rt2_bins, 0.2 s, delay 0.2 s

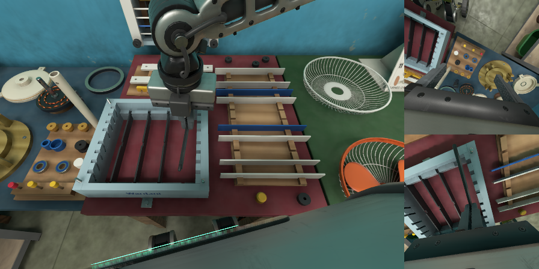R 346 -39 118, 0 0 -100, -32 -95 0, 3. L 340 350 277, 0 0 -100, 0 100 0, 110. Base. Head -13 57. Camera 108 -16 440, 52 -12 -84, -23 -97 0

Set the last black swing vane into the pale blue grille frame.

0 128 130 116 128 128 129 255 128 128 128 128 128 128 0 128 128 128 128 128
